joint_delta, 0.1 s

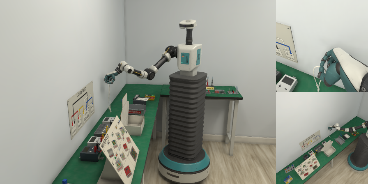R joints 45 21 68 -8 -68 64, 666 -474 315, 47 10 -88, 42 -90 12, 0, tips 18 38 107, 20 51 108, 6 45 63, -11 43 56, -22 41 51. Torso joints 451. Base. Camera 2343 968 920, -79 -53 -30, -55 83 -1

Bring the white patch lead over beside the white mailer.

R507488475476521525501t501506497i501493496m500500500r500500500l501500501 B500500500
